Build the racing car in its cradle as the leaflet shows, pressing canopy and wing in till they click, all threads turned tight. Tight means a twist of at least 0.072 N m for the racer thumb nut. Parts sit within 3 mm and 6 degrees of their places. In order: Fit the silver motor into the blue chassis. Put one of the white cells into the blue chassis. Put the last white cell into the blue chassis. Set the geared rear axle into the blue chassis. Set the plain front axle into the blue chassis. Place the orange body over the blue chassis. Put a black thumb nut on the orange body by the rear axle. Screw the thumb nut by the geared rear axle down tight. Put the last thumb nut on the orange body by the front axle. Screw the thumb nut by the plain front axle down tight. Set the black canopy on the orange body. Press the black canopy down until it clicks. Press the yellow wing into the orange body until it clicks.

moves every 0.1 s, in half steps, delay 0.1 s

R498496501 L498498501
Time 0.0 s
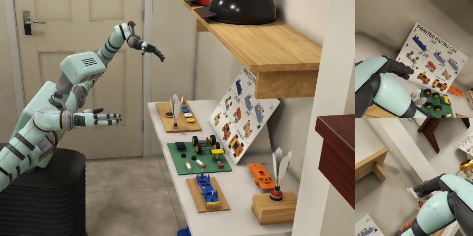C525 R451660603576506564564490424081t513490603i518589604m503590605e356708560 L480659755531526409414467461081t513510603i518411604m503411605e409693823

R496494500 L496494500
R494486501e499488498 L494484501e493484499
R493476499499500498500e495476498 L492474502499500498500e485470501
R491466500e493466499 L491466500e478458501
R492460502e495456498 L491460500e476448500
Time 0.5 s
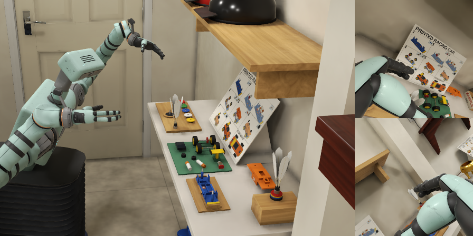C525 R451656603576505564565489424081t513490603i518589604m503590605e356706560 L480655755531525408414467461081t513510603i518411604m503411605e407690823

R496456500e498452496 L496456500e475440499
R497452499502500499500e498448496 L498452501502500499500e472432498
R497454499e496450497 L496454502e471432498
R496458500e495450498 L496458500e471436498
R496464502e495454498 L497466499e473442499
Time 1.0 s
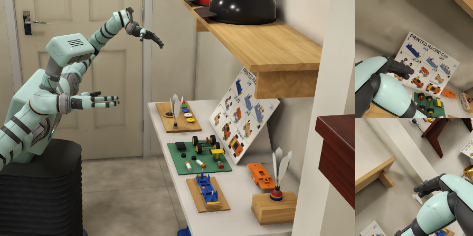C525 R450644603576504565565490424081t513490603i518589604m503590605e354693559 L479643755531526409414468461081t513510603i518411604m503411605e400673822

R498464501e496454497 L498464501e472438498
R500462500e495454498 L498462501e470432497
R497460499e495452498 L496460500e466426494
R497460499e495452498 L496460500e465424492
R497464499e495456498 L496464502e468426493
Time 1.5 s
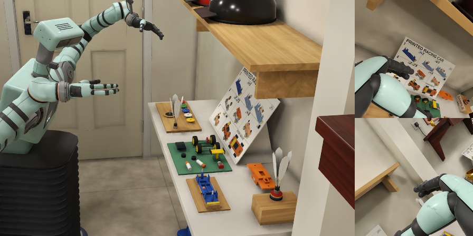C525 R450634603576504565565490424081t513490603i518589604m503590605e352681559 L478633754531526409414468461081t513510603i518411604m503411605e392655821

R498462501e495454498 L498462501e464416488
R498456501e496448497 L498456501e460404481
R497460499e495452498 L497460504e465412481
R497464499e495454498 L497464504e473422484
R498460501e497450499 L499460503e476422482
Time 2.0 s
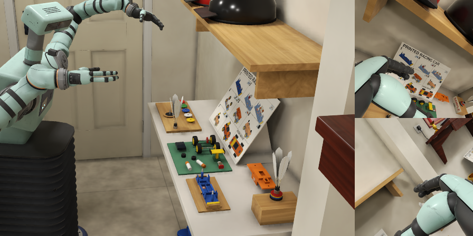C525 R450624603576504565565490424081t513490603i518589604m503590605e351668558 L478622755531526409414468461081t513510603i518411604m503411605e383632818

R498458501e497450499 L498458501e481426483
R498460501e497454499 L498460501e487434486
R500458500e497450499 L498458501e490436487
R500456500e497448499 L499456503e491436486
R498456501e497450499 L498456501e491438486
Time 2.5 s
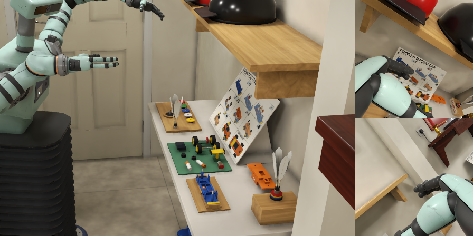C525 R450613603576504565565490424081t513490603i518589604m503590605e350655558 L479611755531526409414468461081t513510603i518411604m503411605e378613814

R498456501e499452498 L498458501e494442487
R498460501e497456499 L500462500e496448491
R500460500498500501500e500454500 L500460500e498450490
R500462500e500458500 L499460503e497452493
R498460501e500456500 L499460503e497452493
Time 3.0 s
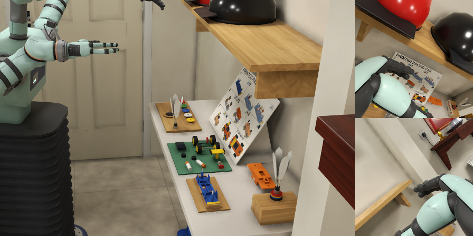C525 R450602603576505565565489424081t513490603i518589604m503590605e349642558 L479601755531526409414468461081t513510603i518411604m503411605e376597811

R498458501e500456500 L498458501e498452492
R498460501e500458500 L498462501e499454494
R500460500e500458500 L500460500e499454494
R500460500e502460499 L500460500498498501500e499454494
R498466501501500502500e502466499 L501466502e500456496
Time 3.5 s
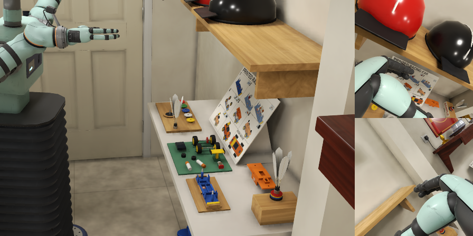C525 R451592603576505565565489424081t513490603i518589604m503590605e349631558 L480590755531526409414468461081t513510603i518411604m503411605e376585809

R498472501e502474499 L498474501501500502500e501462497
R498480501e504486500 L498482501e502474499
R498490501e504498500
Re502504499
R500496500
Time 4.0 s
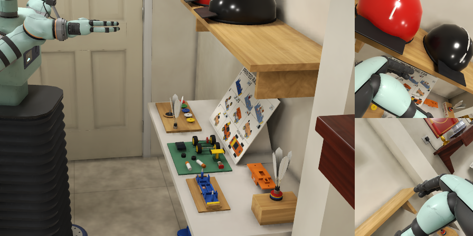C525 R451588603576505565565490424081t513490603i518589604m503590605e350625558 L480586755531526409414466461081t513510603i518411604m503411605e376576808

R498494501
hold
L496494502
R496506500493500499500 L493506503
R496522500482498495500 L488526503e495518518
